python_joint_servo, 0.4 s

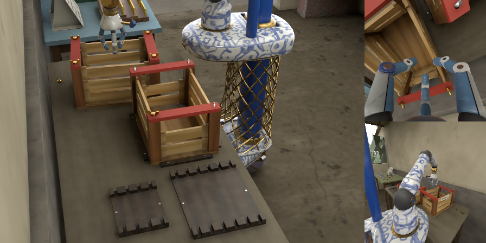R joints -23 42 3 68 -2 70 -2, 575 237 1041, 0 0 -100, 88 47 0, 40, tips 0 -28 146, 24 14 147, -24 14 147. Torso joints 579. Base. Camera 767 1988 1953, -21 -78 -59, -96 26 0
arm.servo_j([-0.403, 0.724, 0.053, 1.193, -0.039, 1.223, -0.030])
arm.gripper.move(0.040)
arm.move_thumb(0.000, -0.028, 0.146)
arm.move_index(0.024, 0.014, 0.147)
arm.move_middle(-0.024, 0.014, 0.147)
torso.move(0.579)
base.move(0.000, 0.000, 0.000)

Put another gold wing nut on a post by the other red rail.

arm.servo_j([-0.403, 0.723, 0.053, 1.195, -0.039, 1.223, -0.030])
base.move(0.001, -0.013, 0.000)
